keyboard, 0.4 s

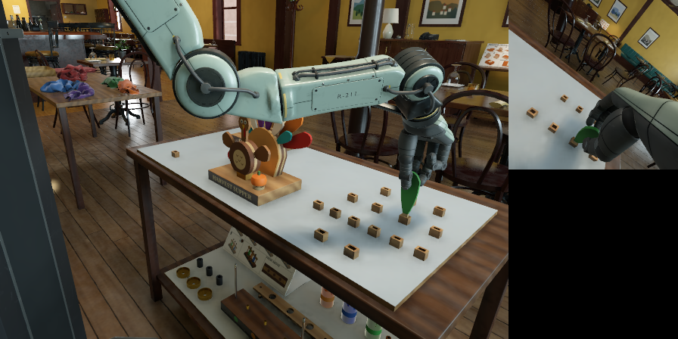R 345 297 686, -1 100 0, 75 1 66, 23, tips 20 35 148, 31 77 150, 8 78 150, -13 48 79. Base. Camera 420, 0 38 93, 100 -1 0

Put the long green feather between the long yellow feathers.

> d1 f5
